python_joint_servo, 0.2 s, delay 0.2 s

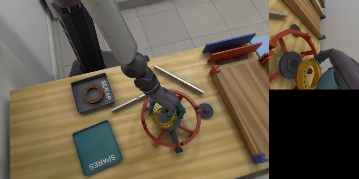R joints 19 58 16 89 -59 -10 -7, 684 -32 137, 32 -28 -90, 69 72 2, 82, tips 16 0 124, 24 96 125, 6 97 125, -10 43 56, -22 42 51. Torso joints 871. Camera 783 -243 807, -33 25 -91, 61 79 0
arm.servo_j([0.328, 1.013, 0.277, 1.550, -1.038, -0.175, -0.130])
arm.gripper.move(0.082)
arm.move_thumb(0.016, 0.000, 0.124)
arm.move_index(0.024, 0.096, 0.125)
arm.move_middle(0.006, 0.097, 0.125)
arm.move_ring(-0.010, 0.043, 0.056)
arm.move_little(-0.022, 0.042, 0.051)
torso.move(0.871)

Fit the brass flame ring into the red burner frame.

arm.servo_j([0.244, 1.138, 0.233, 1.460, -1.001, -0.228, -0.178])
arm.gripper.move(0.067)
arm.move_thumb(0.015, 0.035, 0.121)
arm.move_index(0.023, 0.078, 0.126)
arm.move_middle(0.006, 0.079, 0.124)
